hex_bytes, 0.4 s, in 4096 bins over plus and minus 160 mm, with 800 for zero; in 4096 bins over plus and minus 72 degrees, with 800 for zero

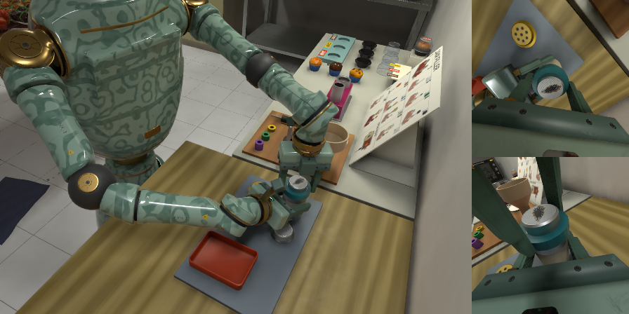R 182 632 571, 76 33 55, 58 1 -81, 57. L 176 583 567, 0 100 -1, 100 0 2, 65. Base. Camera 692, 3 66 75, 100 -5 0

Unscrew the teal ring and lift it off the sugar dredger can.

8008008008008008008DF8018077FD8057FC2F37B5800800800
